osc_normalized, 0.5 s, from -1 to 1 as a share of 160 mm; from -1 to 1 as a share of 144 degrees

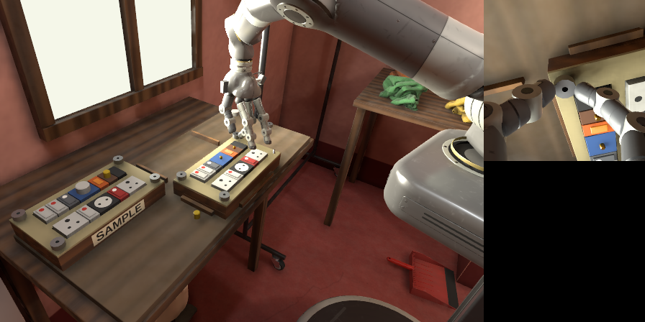R 633 86 96, -7 7 -99, -100 0 7, 19, tips 0 -22 175, 30 99 174, 0 21 178, -30 99 174. Camera 4 662 566, 59 -57 -57, -66 -75 7

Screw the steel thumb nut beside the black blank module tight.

[-0.004, 0.002, 0.040, 0.031, -0.026, 0.388, 0.64, 0.000, -0.020, 0.007, 0.000, 0.110, -0.064, 0.000, 0.014, 0.001, 0.000, 0.126, -0.075]
